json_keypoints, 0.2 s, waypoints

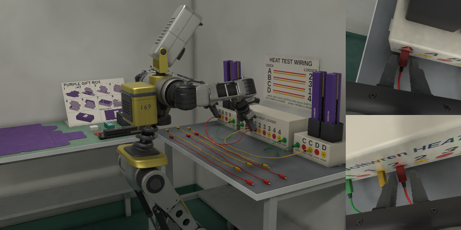R 585 58 865, 50 7 -86, -2 -100 -9, 23. L 585 416 865, 50 1 -87, 2 -100 0, 23. Base. Camera -601 -1491 1401, 41 88 -23, 90 -43 -3
{"right": {"points": [524.9, 49.5, 968.4, 585.4, 79.5, 867.0, 584.7, 37.0, 862.9]}, "left": {"points": [524.3, 414.5, 969.3, 584.9, 394.6, 865.4, 584.1, 437.3, 865.6]}, "base": [0.0, 0.0, 0.000]}

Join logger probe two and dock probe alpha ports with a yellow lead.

{"right": {"points": [502.4, 32.5, 988.4, 565.5, 56.6, 887.0, 560.7, 14.3, 882.9]}, "left": {"points": [502.4, 408.3, 989.3, 564.6, 394.3, 885.4, 559.7, 436.8, 885.6]}}
